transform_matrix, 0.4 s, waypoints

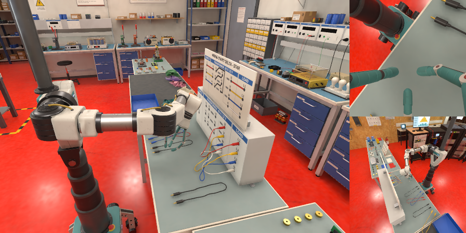R 498 -19 924, -49 -5 -87, 86 9 -50, 35, tips 0 -24 199, 21 12 200, -21 12 199. Base. Camera 283 -909 1619, 24 85 -48, 96 -27 -1
matrix: -0.103 0.864 -0.493 0.498 0.995 0.091 -0.048 -0.019 0.003 -0.495 -0.869 0.924; gripper: 0.035; thumb: 0.000 -0.024 0.199; index: 0.021 0.012 0.200; middle: -0.021 0.012 0.199
base: 0.000 0.000 0.000

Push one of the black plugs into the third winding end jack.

matrix: -0.105 0.864 -0.492 0.498 0.994 0.086 -0.060 -0.008 -0.009 -0.496 -0.869 0.924; thumb: 0.000 -0.023 0.199; index: 0.020 0.012 0.199
base: 0.004 0.100 0.002
